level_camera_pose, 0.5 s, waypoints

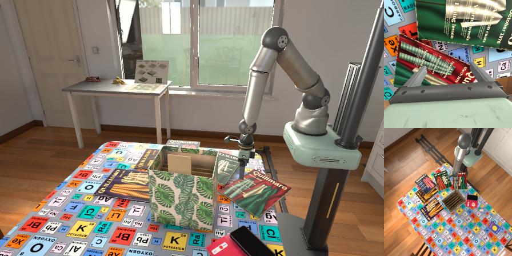R 248 629 928, 1 100 -1, 32 1 95, 110. Base. Camera 691, 0 40 91, 100 0 0
R562657482501600499532501595110 B500500500

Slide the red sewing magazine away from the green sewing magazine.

R562663482499600500533501594110 B500501500
